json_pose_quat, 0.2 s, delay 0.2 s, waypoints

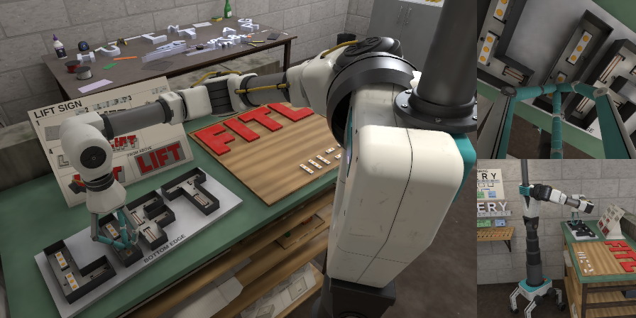R 530 -57 904, 0 0 -100, -54 -84 0, 1, tips 0 -7 200, 6 3 200, -6 4 200. Base. Camera 98 352 1549, 23 -76 -60, -96 -27 -3
{"arm": {"position": [0.530, -0.057, 0.904], "rotation": [0.001, 0.960, -0.279, 0.000], "gripper": 0.001, "thumb": [0.000, -0.007, 0.200], "index": [0.006, 0.003, 0.200], "middle": [-0.006, 0.004, 0.200]}, "base": [0.000, 0.000, 0.000]}

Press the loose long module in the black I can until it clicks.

{"arm": {"position": [0.530, -0.056, 0.897], "rotation": [0.004, 0.962, -0.274, -0.003], "gripper": 0.000, "thumb": [0.000, -0.001, 0.198], "index": [-0.001, -0.001, 0.197], "middle": [0.001, 0.000, 0.197]}}
